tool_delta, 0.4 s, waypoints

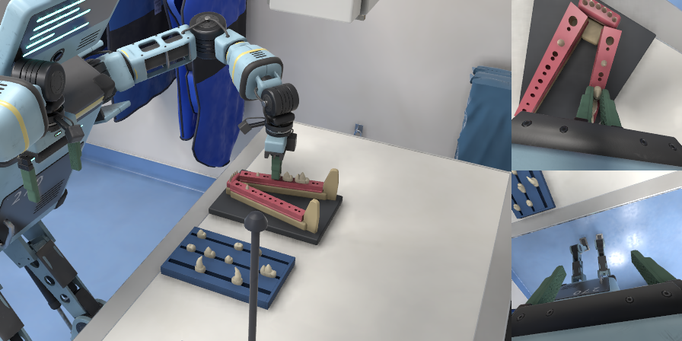R -362 719 1044, 0 100 0, -44 0 -90, 110. L 78 935 1411, 0 100 0, 21 0 98, 13. Base. Camera 1015, 1 55 83, 100 -3 0

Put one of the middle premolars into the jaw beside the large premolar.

L500500503500500500487 B500500500
